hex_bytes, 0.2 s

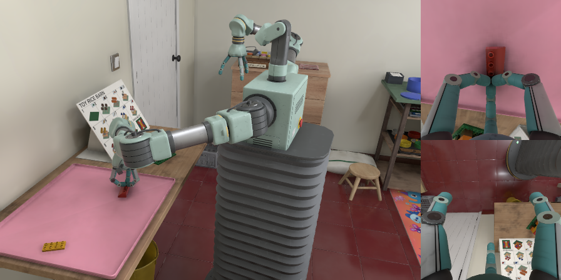R 143 445 1750, 0 100 0, -70 0 -71, 142, tips 0 -82 147, 71 41 147, -71 41 147. L -304 750 1167, 0 100 0, -86 0 -51, 4, tips 0 11 132, 8 -5 133, -8 -5 132. Base. Camera 777, 1 42 91, 100 -3 0

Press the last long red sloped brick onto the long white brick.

7FC80380180080080000080080080080080080080080080076E78470F80180276CFFF80081981A8267F38267E67F3819800800800
